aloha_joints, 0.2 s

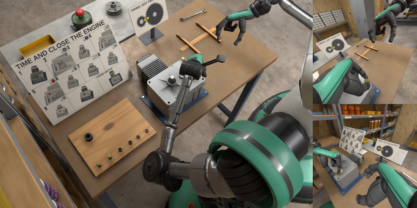R joints 9 56 -5 104 95 -70 -1, 428 -251 1107, -25 52 -82, 91 42 -1, 57, tips 15 11 124, 24 82 125, 6 83 126, -10 40 66, -22 39 59. L joints 32 22 -52 110 40 -65 38, 393 -93 1052, -20 -37 -91, -86 50 -1, 2, tips 15 -34 124, 16 -57 126, 7 -45 64, -10 -43 57, -22 -42 51. Torso joints 436. Base. Camera 5 471 1926, 39 -32 -87, -63 -78 0
[0.552, 0.382, -0.907, 1.916, 0.690, -1.140, 0.659, 0.02, 0.015, -0.034, 0.124, 0.016, -0.057, 0.126, 0.007, -0.045, 0.064, -0.010, -0.043, 0.057, -0.022, -0.042, 0.051, 0.161, 0.974, -0.081, 1.808, 1.653, -1.219, -0.016, 0.59, 0.015, 0.011, 0.124, 0.024, 0.082, 0.125, 0.006, 0.083, 0.126, -0.010, 0.040, 0.066, -0.022, 0.039, 0.059, 0.436, 0.000, 0.000, 0.000]

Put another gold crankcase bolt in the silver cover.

[0.536, 0.376, -0.917, 1.906, 0.662, -1.115, 0.665, 0.00, 0.016, -0.042, 0.122, 0.017, -0.048, 0.123, 0.007, -0.044, 0.064, -0.011, -0.043, 0.057, -0.021, -0.042, 0.051, 0.160, 0.973, -0.080, 1.808, 1.653, -1.219, -0.016, 0.59, 0.015, 0.011, 0.125, 0.024, 0.082, 0.125, 0.006, 0.083, 0.126, -0.010, 0.040, 0.065, -0.021, 0.040, 0.059, 0.436, 0.000, 0.000, 0.000]
